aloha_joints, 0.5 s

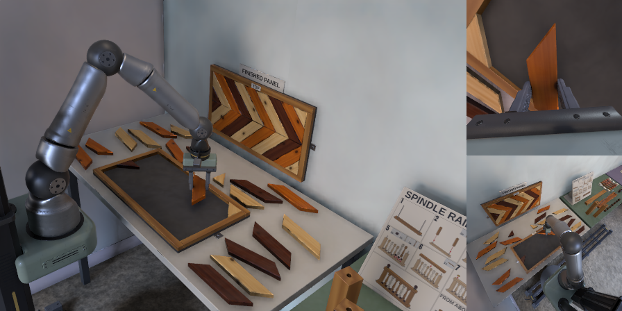R joints -6 28 -28 111 19 45 97, 491 -137 56, 0 0 -100, -76 65 0, 43. Torso joints 451. Base. Camera -322 -1102 888, 62 62 -49, 73 -68 6
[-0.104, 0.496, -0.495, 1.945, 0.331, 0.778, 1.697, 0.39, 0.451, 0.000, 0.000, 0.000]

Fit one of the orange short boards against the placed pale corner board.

[0.069, 0.603, -0.509, 1.825, 0.386, 0.809, 1.608, 0.30, 0.451, 0.000, 0.000, 0.000]
